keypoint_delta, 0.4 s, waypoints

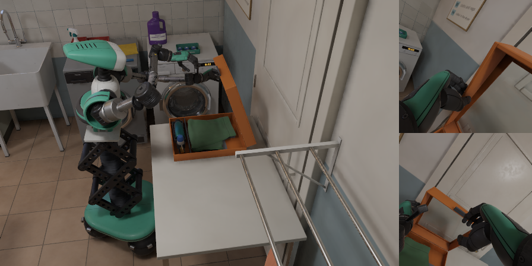R -55 918 1756, 52 85 7, 84 -52 13, 31, tips 15 24 124, 21 70 125, 4 70 125, -13 70 122, -28 72 109. L 130 1093 1958, 95 27 -14, -16 7 -98, 2, tips 15 -40 124, 21 -58 125, 4 -56 126, -13 -52 121, -28 -54 109. Base. Camera 1418, -1 62 79, 100 1 0

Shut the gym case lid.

R499500499504497501496501500t500500500i500500500m500499500r500500500l500500500 L474512495503488504501489495t502482493i499510496m500506497r501504498l500500500 B500500500
